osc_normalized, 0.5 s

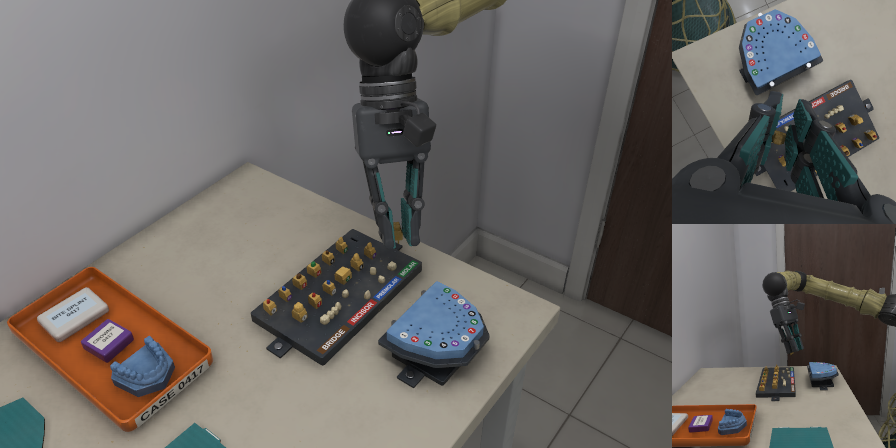R 663 -274 113, -5 38 -92, 99 14 0, 15. Base. Camera 687 355 635, 6 -77 -63, -100 -3 -6

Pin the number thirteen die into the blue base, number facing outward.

[-0.209, 0.251, 0.021, 0.017, 0.009, 0.585, 0.83, 0.000, 0.000, 0.000]
